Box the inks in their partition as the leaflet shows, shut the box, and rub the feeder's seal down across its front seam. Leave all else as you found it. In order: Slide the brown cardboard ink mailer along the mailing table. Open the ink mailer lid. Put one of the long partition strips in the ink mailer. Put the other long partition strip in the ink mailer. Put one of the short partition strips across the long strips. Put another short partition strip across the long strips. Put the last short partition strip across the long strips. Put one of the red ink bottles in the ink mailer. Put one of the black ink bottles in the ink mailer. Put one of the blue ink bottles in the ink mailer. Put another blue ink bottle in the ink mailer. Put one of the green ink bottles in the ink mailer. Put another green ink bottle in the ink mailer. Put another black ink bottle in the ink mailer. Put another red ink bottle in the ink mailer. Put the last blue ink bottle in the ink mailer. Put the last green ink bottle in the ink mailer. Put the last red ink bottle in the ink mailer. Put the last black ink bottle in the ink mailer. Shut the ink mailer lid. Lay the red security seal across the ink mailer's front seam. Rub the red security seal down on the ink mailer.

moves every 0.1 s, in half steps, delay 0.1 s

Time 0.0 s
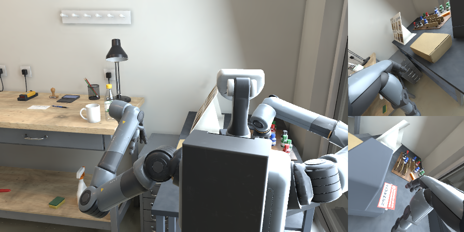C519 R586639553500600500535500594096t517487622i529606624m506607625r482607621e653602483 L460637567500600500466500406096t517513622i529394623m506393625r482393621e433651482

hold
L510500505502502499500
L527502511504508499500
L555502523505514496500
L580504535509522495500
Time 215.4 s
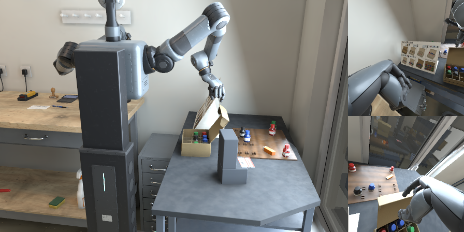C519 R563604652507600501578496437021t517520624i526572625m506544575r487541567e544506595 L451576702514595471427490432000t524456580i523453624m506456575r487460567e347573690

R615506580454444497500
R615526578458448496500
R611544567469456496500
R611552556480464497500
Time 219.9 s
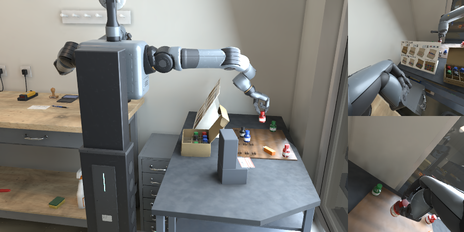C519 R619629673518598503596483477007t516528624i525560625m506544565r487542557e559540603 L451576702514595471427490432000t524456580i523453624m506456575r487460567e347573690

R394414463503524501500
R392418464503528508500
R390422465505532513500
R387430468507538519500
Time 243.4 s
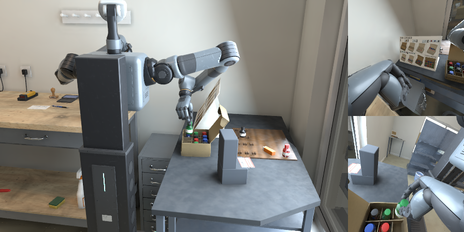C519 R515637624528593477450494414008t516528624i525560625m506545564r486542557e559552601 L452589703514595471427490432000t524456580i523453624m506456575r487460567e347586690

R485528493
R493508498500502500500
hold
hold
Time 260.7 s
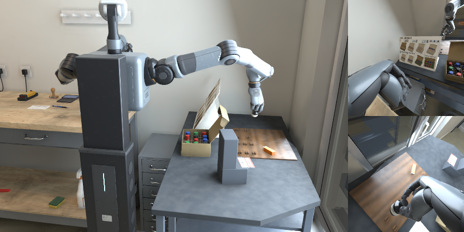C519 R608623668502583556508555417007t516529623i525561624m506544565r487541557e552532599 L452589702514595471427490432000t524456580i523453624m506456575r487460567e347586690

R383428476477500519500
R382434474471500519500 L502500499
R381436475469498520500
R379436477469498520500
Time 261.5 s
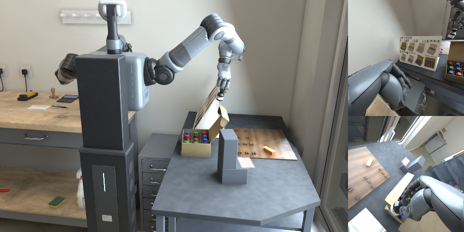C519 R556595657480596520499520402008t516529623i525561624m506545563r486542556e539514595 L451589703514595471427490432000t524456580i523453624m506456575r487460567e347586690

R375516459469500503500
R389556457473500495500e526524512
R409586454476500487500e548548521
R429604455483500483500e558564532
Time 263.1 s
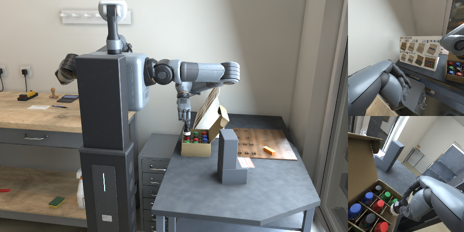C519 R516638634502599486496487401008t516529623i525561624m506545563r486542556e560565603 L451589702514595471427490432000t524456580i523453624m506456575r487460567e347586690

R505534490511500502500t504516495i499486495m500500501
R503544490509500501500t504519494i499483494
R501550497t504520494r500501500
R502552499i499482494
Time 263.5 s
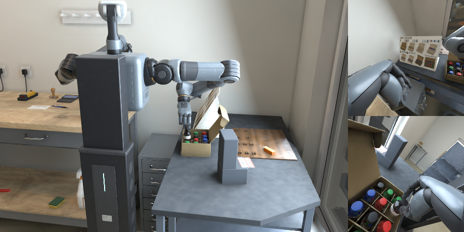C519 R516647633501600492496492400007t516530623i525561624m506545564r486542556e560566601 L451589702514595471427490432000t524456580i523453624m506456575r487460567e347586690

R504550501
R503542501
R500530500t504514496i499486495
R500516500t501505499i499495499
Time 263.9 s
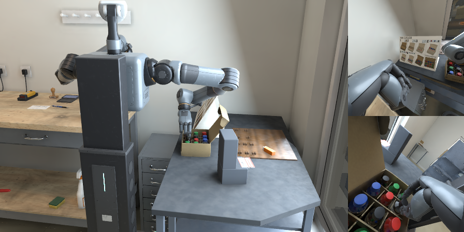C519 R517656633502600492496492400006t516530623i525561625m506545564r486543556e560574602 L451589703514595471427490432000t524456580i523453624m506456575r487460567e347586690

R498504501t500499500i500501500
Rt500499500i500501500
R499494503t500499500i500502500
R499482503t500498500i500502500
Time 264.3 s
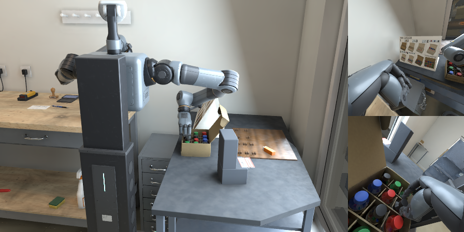C519 R517657634502600492496492400010t515528623i525564625m506545564r486543556e559574602 L451589703514595471427490432000t524456580i523453624m506456575r487460567e347586690

R501464502t502504500i500495499m500499511r500497510
R507438508501500502500t502512497i499487496m500499509r500497508
R517414517501500504500t503519495i499481493m500500503r500499503
R526396527501500504500t500499501i500502501m500500503r500500503
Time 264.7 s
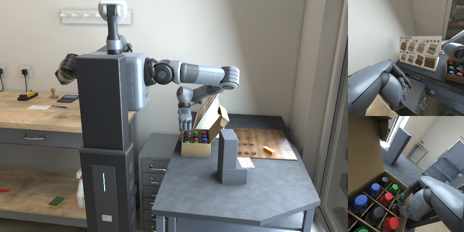C519 R518644636500600493496493400000t517538621i524552622m506544572r487540564e560563602 L451589702514595471427490432000t524456580i523453624m506456575r487460567e347586690

R534386535500500506500t500499501i500502501m500500502r500500502
R537382540500500506500t500494502i501508503m500500503r500500503
R541382538500500506500t500497501
R556388537503502508500m500500501e440370494
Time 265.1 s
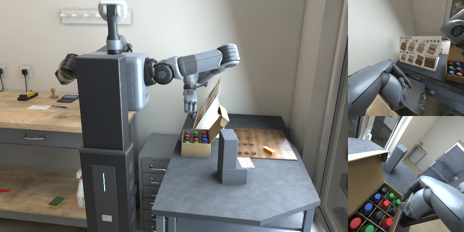C519 R525622643497600493496493400000t517535623i524557624m506544574r487540566e553534602 L451589703514595471427490432000t524456580i523453624m506456575r487460567e347586690

R572398534504502511500
R594424526505502515500
R614458517504502518500
R627496499504502518500
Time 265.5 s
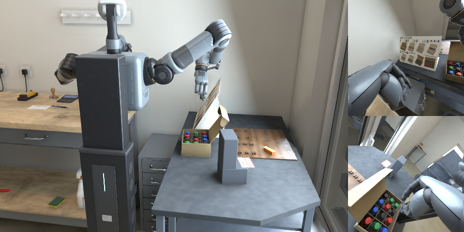C519 R541603649487599497495496400002t517533624i525560625m506544575r487540566e546521599 L451589702514595471427490432000t524456580i523453624m506456575r487460567e347586690

R625530481504502518500
R607560462505500515500
R588580448504500511500
R568590446503500508500
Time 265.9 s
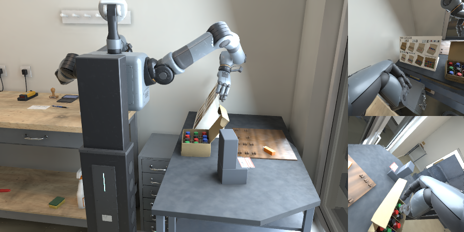C519 R565610644474597500495499400002t517533624i525560625m506544575r487540566e549525599 L452589703514595471427490432000t524456580i523453624m506456575r487460567e347586690

R551592452502500506500
R532578470
R514556486
R503528497
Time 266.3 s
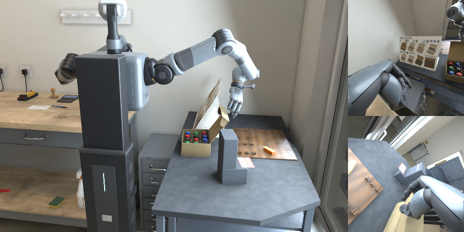C519 R575628636470595502495500400002t517533624i525560625m506544575r487541566e553533599 L452589702514595471427490432000t524456580i523453624m506456575r487460567e347586690

R497508499
hold
hold
R483494500
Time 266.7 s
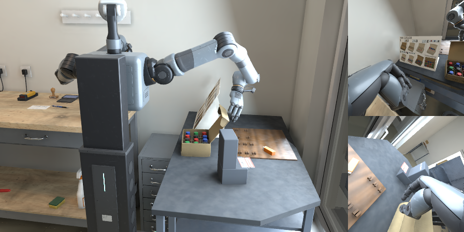C519 R575630636471596502495500400002t517533624i525560625m506544575r487541566e553534600 L451589703514595471427490432000t524456580i523453624m506456575r487460567e347586690

R465486502499500498500
R444474505501500496500
R429466504500500494500
R420466503499500492500
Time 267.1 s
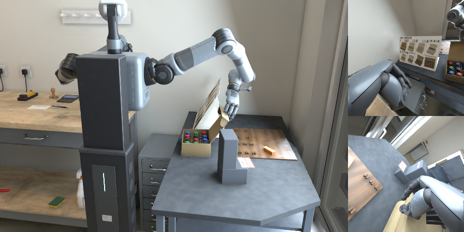C519 R564625637474596501495500400002t517533624i525560625m506544575r487541566e549526599 L451589703514595471427490432000t524456580i523453624m506456575r487460567e347586690

R417474504499500492500
R415486507499502492500
R415494507499502492500
R415504505499500490500
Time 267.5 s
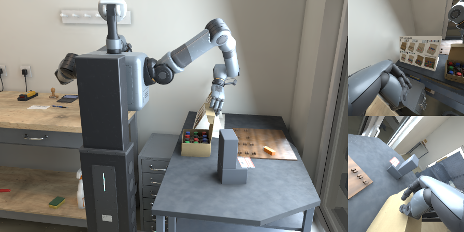C519 R546622638481598501494500400002t517533624i525560625m506544575r487541566e544519598 L451589702514595471427490432000t524456580i523453624m506456575r487460567e347586690

R415516505499500490500
R419530505499500492500
R423540504499500492500
R431552503499500492500
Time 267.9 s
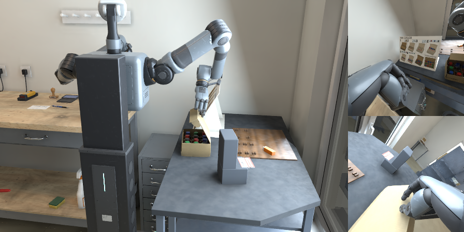C519 R530626639488599500494499400002t517533624i525560625m506544575r487541566e550526600 L451589702514595471427490432000t524456580i523453624m506456575r487460567e347586690

R440560504501500491500
R450566503501500491500
R459566504500500489500
R471558502499500492500
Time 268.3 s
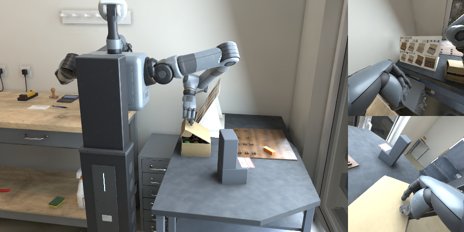C519 R518640639495600500495500400002t517533624i525560625m506544575r487541566e560556602 L451589703514595471427490432000t524456580i523453624m506456575r487460567e347586690

R479548501500500494500
R487536500500500494500
R494526500
R498518501
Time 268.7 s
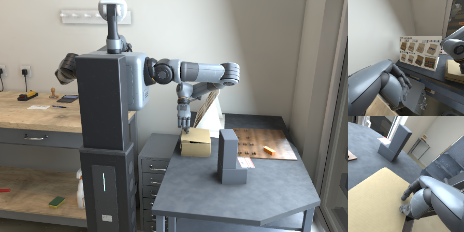C519 R515649639500600500495500400002t517533624i525560625m506544575r487541566e560569604 L451589703514595471427490432000t524456580i523453624m506456575r487460567e347586690

R500514500
R500508500
hold
hold
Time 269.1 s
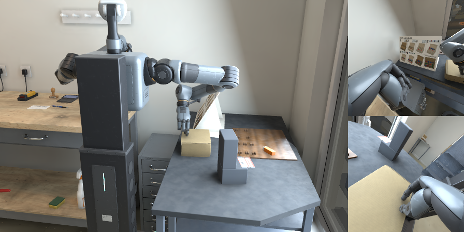C519 R515651640500600500495500400002t517533624i525560625m506544575r487541566e560570604 L451589702514595471427490432000t524456580i523453624m506456575r487460567e347586690

Ri500501500
R500502500
R500490500
R498472501500502500500t499496500i500504500
R492456507499508503500t500493500i501507500
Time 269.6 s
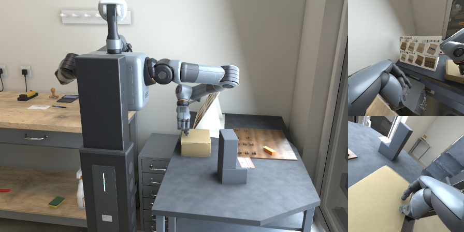C519 R515649640500600500494500400004t517532624i525561625m506544575r487541566e560568604 L451590703514595471427490432000t524456580i523453624m506456575r487460567e347586690

R486450515498512505500
R482456521496516508500
R482468521496516508500
R488484515498510505500
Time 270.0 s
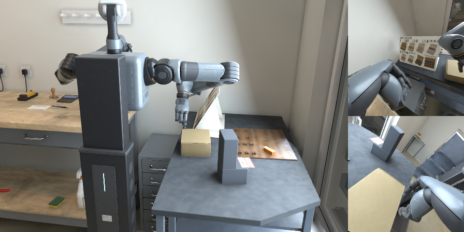C519 R510639644495600498483497402013t517526624i525567625m506544575r487541566e560565605 L451589703514595471427490432000t524456580i523453624m506456575r487460567e347586690

R496494506
hold
hold
hold
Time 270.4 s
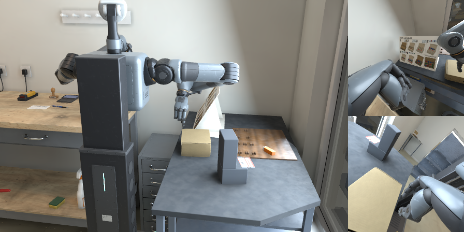C519 R510639644495600498482497402013t517526624i525567625m506544575r487541566e560566605 L451589702514595471427490432000t524456580i523453624m506456575r487460567e347586690

hold
B497500500
B489500498
B477500496
B464500493
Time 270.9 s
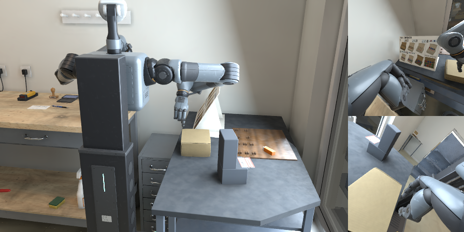C519 R510639642495600497482496402013t517526624i525567625m506544575r487541566e560566600 L451590701514595471427490432000t524456580i523453624m506456575r487460567e347586685

B453501490
B445501488
B440501488
B437501490
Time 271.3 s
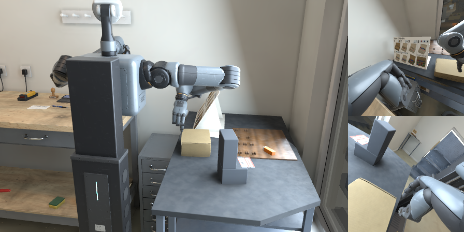C519 R507639614495600498479497402013t517526624i525567625m506544575r487541566e555566573 L450589674513595471425490435000t524456580i523453624m506456575r487460567e345586666

B436501489
B437501490
B442501490
B449500491
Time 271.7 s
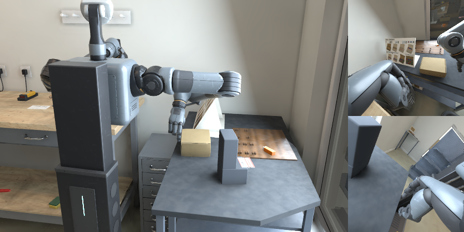C519 R503639588495600498476497403013t517526624i525567625m506544575r487541566e550566542 L448589650512595470423490437000t524456580i523453624m506456575r487460567e343586642

B458500493
B468500495
B481500495
hold
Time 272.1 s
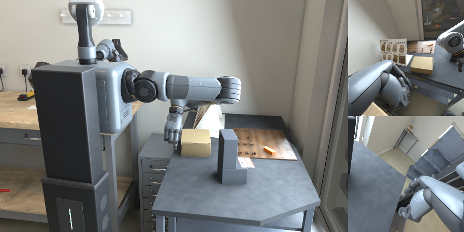C519 R499639570495600499474497403013t517526624i525567625m506544575r487541566e546566526 L446589633511595471422490439000t524456580i523453624m506456575r487460567e341586629

hold
hold
hold
hold
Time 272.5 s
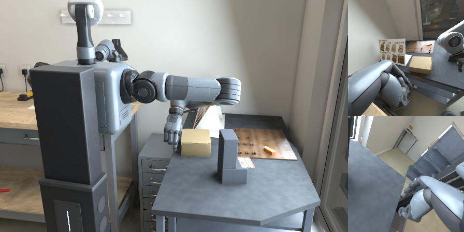C519 R500639570495600498474497404013t517526624i525567625m506544575r487541566e546566526 L446590634511595470421490439000t524456580i523453624m506456575r487460567e341586629

hold
hold
hold
hold
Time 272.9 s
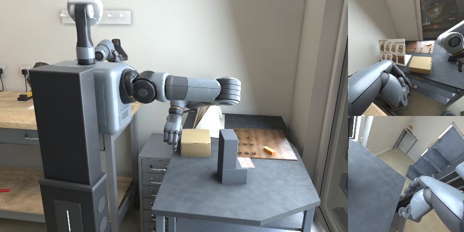C519 R500639570495600498474497404013t517526624i525567625m506544575r487541566e546566526 L446589633511595470421490439000t524456580i523453624m506456575r487460567e341586629

hold
hold
hold
hold
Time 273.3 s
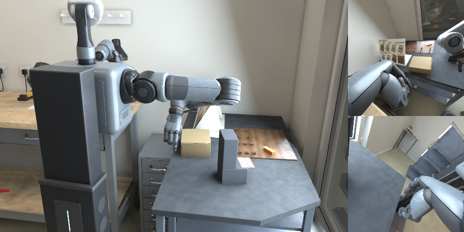C519 R500639570495600498474497404013t517526624i525567625m506544575r487541566e546566526 L446589633511595470421490439000t524456580i523453624m506456575r487460567e341586629

R518494526505508502500
R538486552512518504500
R562476580522526507500
R579464597529530509500
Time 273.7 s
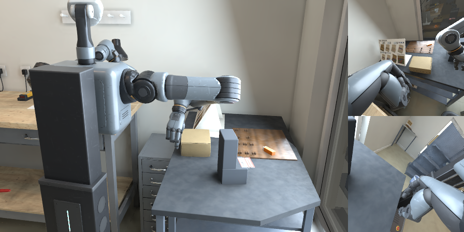C519 R505637577492600505465502406013t517526624i525567625m506544575r487541566e546562526 L446589633511595470421490439000t524456580i523453624m506456575r487460567e341586629

R589452602534530511500
R591446601536528513500
R595440594541524513500
R598434584545518512500
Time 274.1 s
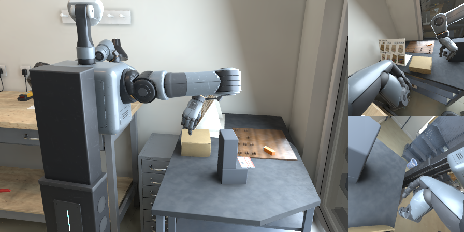C519 R526624603487593535443522421013t517526624i525567625m506544575r487541566e545555524 L446589633511595470421490439000t524456580i523453624m506456575r487460567e341586629

R603430574548514510500
R607432562553512511500e493476486
R608444542554508508500e494494477
R607458521551504505500e498528471
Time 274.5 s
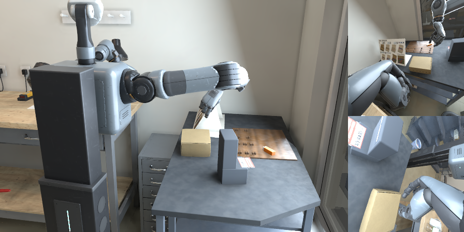C519 R546611616484575564435541436013t517526624i525567625m506544575r487541566e544551521 L446590633511595470421490439000t524456580i523453624m506456575r487460567e341586629

R608474500551500501500
R615496470554498498500
R613522436551496495500
R598548406545494490500
